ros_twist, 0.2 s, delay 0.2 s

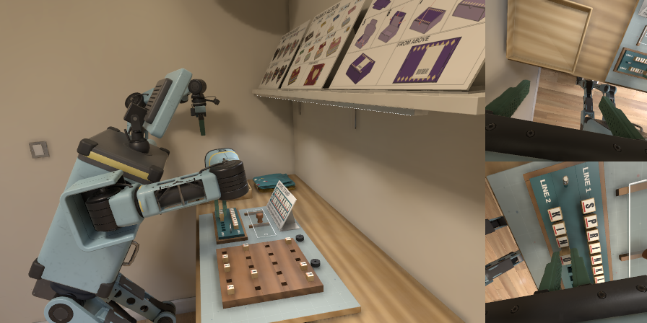R 388 41 74, -1 0 -100, 100 -2 -1, 16. L 358 394 352, 0 0 -100, 0 -100 0, 110. Base. Camera 326 -1093 554, 14 96 -24, 98 -16 -8

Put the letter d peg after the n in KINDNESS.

right_twist: {linear: {x: 0.000, y: 0.000, z: -0.029}, angular: {x: 0.00, y: 0.00, z: 0.00}}
right_gripper: {position: 0.032}
left_twist: {linear: {x: 0.000, y: 0.000, z: 0.000}, angular: {x: 0.00, y: 0.00, z: 0.00}}
left_gripper: {position: 0.110}
cmd_vel: {linear: {x: 0.000, y: 0.000}, angular: {z: 0.00}}
